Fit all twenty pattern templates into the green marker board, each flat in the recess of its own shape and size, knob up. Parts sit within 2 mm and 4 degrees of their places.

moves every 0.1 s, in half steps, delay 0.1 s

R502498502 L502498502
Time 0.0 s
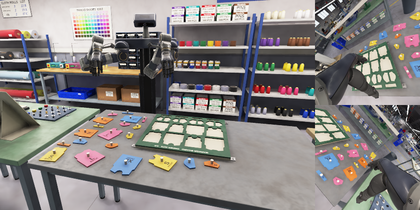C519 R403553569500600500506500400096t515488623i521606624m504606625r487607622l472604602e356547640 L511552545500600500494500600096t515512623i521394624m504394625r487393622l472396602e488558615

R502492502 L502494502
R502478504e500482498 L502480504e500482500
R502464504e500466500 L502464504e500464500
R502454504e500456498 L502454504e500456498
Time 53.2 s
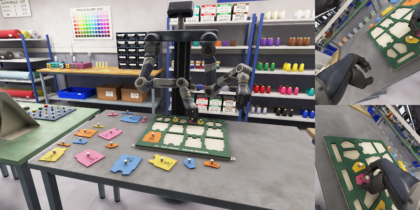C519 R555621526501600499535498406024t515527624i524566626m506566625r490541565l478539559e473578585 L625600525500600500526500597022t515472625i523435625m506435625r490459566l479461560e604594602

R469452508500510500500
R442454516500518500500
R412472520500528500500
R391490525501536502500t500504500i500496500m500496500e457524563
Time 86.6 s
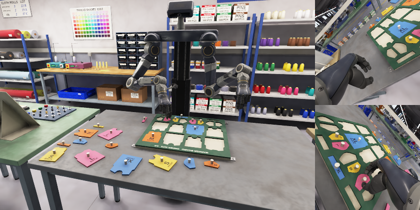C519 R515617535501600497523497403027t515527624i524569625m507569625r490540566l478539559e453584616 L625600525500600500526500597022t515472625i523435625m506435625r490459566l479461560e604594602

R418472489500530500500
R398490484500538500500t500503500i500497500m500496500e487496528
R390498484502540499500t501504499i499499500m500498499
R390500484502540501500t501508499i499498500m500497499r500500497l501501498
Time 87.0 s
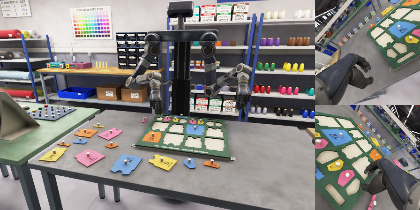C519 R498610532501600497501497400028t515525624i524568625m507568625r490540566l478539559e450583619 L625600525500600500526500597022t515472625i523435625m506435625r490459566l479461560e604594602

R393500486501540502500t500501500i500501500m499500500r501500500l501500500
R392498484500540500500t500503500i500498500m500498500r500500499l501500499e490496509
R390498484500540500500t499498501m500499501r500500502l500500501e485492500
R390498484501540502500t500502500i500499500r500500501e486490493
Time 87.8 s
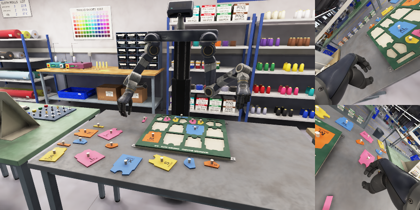C519 R449610524500600499442499418021t515529624i523565625m506565625r490540566l479539559e446580621 L625600525500600500526500597022t515472625i523435625m506435625r490459566l479461560e604594602

R392498484500540500500e480476470
R394498483500540500500e478474466
R405500486500536500500e482474465
R418504489500530500500e485478469
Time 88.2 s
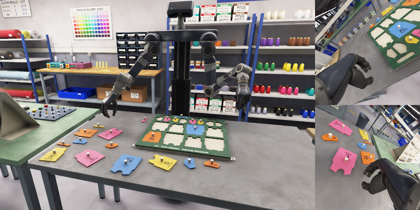C519 R424610521500600500420500440022t515529624i523565625m506565625r490540566l479539559e441575614 L625600525500600500526500597022t515472625i523435625m506435625r490459566l479461560e604594602

R435514491499524502500e491484475
R455524494499518502500
R475526499500510500500
R488522501500504500500
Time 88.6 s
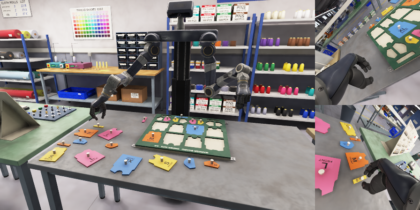C519 R409614518500600500410500456022t515529624i523565625m506565625r490540566l479539559e439571609 L625600525500600500526500597022t515472625i523435625m506435625r490459566l479461560e604594602

R496514501
R501506502
R502502501
hold
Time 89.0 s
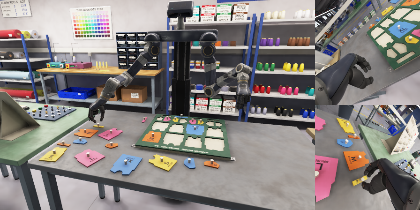C519 R408617518500600500409500458022t515529624i523565625m506565625r490540566l479539559e440572608 L625600525500600500526500597022t515472625i523435625m506435625r490459566l479461560e604594602

hold
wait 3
R502496501
hold
R501498502
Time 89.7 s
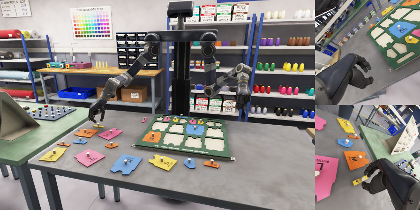C519 R408617518500600500409500458022t515529624i523565625m506565625r490540566l479539559e440572608 L625600525500600500526500597022t515472625i523435625m506435625r490459566l479461560e604594602

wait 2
R501516502
R500532500499502502500
R500530500
R500520500500500500500t500503500i500497500m500495500
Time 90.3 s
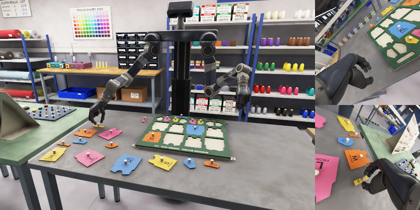C519 R408621518500600500409500459022t515529624i523565625m506565625r490540566l479539559e441573608 L625600525500600500526500597022t515472625i523435625m506435625r490459566l479461560e604594602

R501510502t500504500i500496500
Rt500504500i500496500m500495500
Rt500504500i500496500m500495500
Rt500503500i500496500m500495500
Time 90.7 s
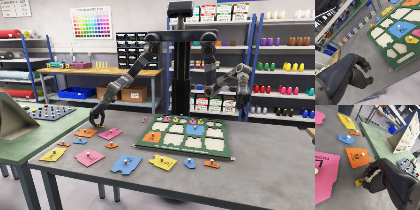C519 R408624517500600500409500458014t515532624i523562625m506560625r490540566l479539559e441573608 L625600525500600500526500597022t515472625i523435625m506435625r490459566l479461560e604594602

Rt500504500i500496500m500494500
Rt500504500i500496500m500494500
Rt500499500i500496500m500499500
Ri500495500
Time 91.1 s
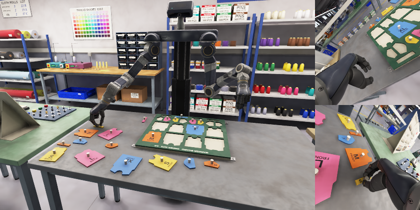C519 R408624517500600500409500458006t515535625i524557625m506555626r490540566l479539559e441573608 L625600525500600500526500597022t515472625i523435625m506435625r490459566l479461560e604594602

Rt500502499i500499500m500498499
Rt500508498m500495498r500500499l500500499
Rr500500497l500500497
R501496502i499499499m500497499
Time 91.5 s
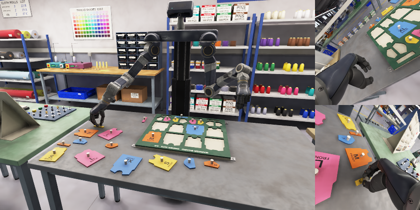C519 R408624517500600500409500459005t515534624i524555626m507554626r490540566l479539559e441573608 L625600525500600500526500597022t515472625i523435625m506435625r490459566l479461560e604594602

R503478503t500505499i499498499r500500497
R507456502500496500500l500501498
R520442505500488500500r500501498e486490510
R541438507500476500500e486494518
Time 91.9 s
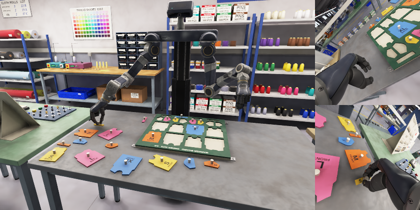C519 R408619518500600500410500457005t516535624i523556625m507554626r490540562l479539556e441573608 L625600525500600500526500597022t515472625i523435625m506435625r490459566l479461560e604594602

R567458509500462500500t500506498i500497499m499496498r499501498e497506528
R586482512502450499500l500500499e505516534
R592496512502446499500t500507498m499495498r500501498e509518533
R594500512502446499500r500501498l501501498e508514531
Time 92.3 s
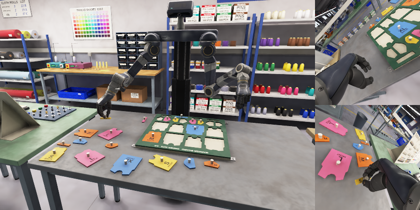C519 R422610519499600500425500434004t516535624i524556625m506554626r490541560l478540555e440574615 L625600525500600500526500597022t515472625i523435625m506435625r490459566l479461560e604594602

R594500512502446499500e507510525
R594500512502444499500i499496499m500497499e503508520
R594500512502444499500e502504514
R592498512502446499500e498500509
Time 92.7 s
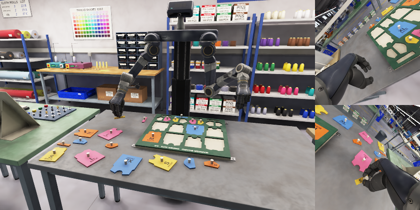C519 R446611522498600501464501407003t516536624i524556626m506552626r490542558l479541553e441577622 L625600525500600500526500597022t515472625i523435625m506435625r490459566l479461560e604594602

R592500512502446499500e497496503
R594500512502446499500e493494496
R595500514502446499500e491492490
R592500512500446500500e491490482
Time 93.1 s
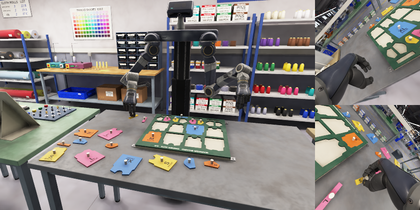C519 R464611524497600502500502400003t516536624i524556626m506552626r490542558l479541553e441576622 L625600525500600500526500597022t515472625i523435625m506435625r490459566l479461560e604594602

R592500512500446500500e491486473
R594498512502446499500
R592498512502446499500
R592500512500446500500
